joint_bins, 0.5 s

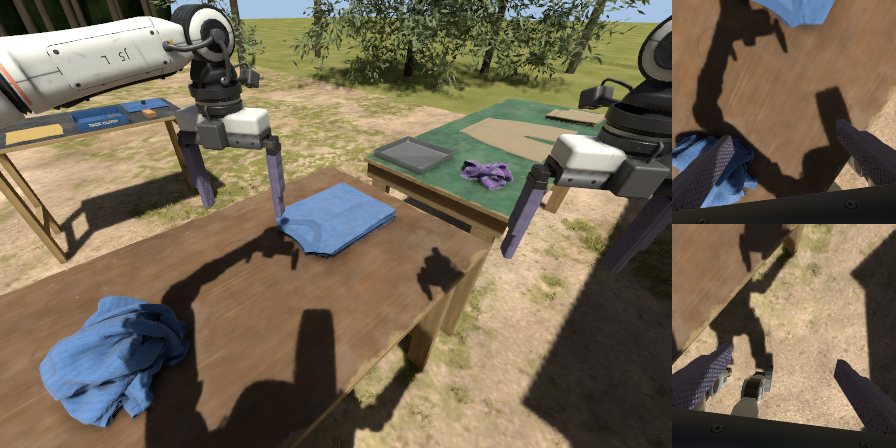R joints 110 40 -97 83 105 -98 42, 516 -242 1098, 0 0 -100, 0 -100 0, 128. L joints 111 38 -101 73 -75 98 -146, 547 270 1098, 0 0 -100, 0 -100 0, 128. Torso joints 399. Base. Head 12 37. Camera 154 17 1382, 78 16 -60, 20 -98 0

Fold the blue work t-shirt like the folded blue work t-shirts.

128 127 128 128 128 128 128 255 128 129 128 129 128 128 128 255 128 128 128 167 128 128
